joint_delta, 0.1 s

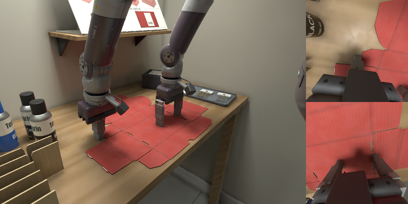R joints -19 64 19 73 0 25 19, 482 -42 15, -1 0 -100, 0 -100 0, 94. L joints 0 73 8 67 0 24 0, 572 193 14, 13 0 -99, 0 -100 0, 0. Torso joints 751. Base. Camera 130 446 347, 60 -68 -41, -75 -67 2

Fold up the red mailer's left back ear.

R500511499491499500502501 L488498501501499500513500 B500500500
